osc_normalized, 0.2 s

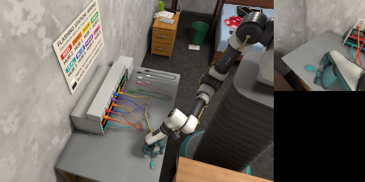R 473 -340 828, 39 25 -88, 54 -84 0, 11, tips 17 29 106, 18 65 108, 7 44 74, -10 40 66, -22 39 60. Base. Camera 846 -195 1768, -55 -35 -76, -54 84 0

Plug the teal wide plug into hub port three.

[0.063, 0.035, -0.098, 0.000, 0.000, 0.000, 0.78, 0.000, 0.000, 0.000, 0.000, 0.000, 0.000, 0.000, 0.000, 0.000, 0.000, 0.000, 0.000, 0.000, 0.000, 0.000, 0.000, 0.000, 0.000]
